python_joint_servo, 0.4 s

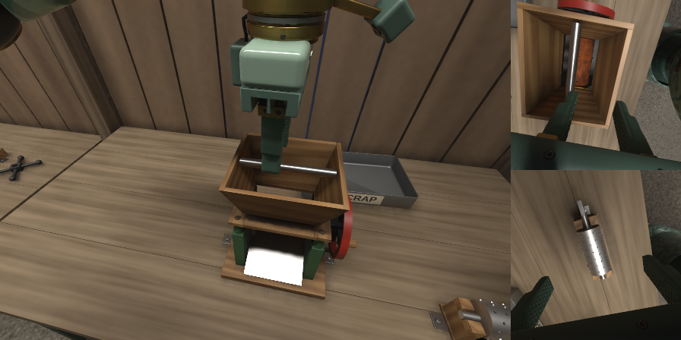R joints 128 78 -92 123 -123 131 88, 410 -359 198, 0 0 -100, -100 -1 0, 110. L joints 136 22 -86 102 163 -122 36, 431 56 297, 0 0 -100, -100 -1 0, 44. Torso joints 196. Base. Head 15 41. Camera 214 22 456, 72 20 -66, 26 -96 0
right.servo_j([2.230, 1.367, -1.600, 2.154, -2.144, 2.295, 1.542])
right.gripper.move(0.110)
left.servo_j([2.366, 0.391, -1.498, 1.780, 2.847, -2.134, 0.620])
left.gripper.move(0.044)
torso.move(0.196)
base.move(0.000, 0.000, 0.000)
head.move(0.268, 0.722)

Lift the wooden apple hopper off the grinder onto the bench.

base.move(0.025, -0.003, 0.032)
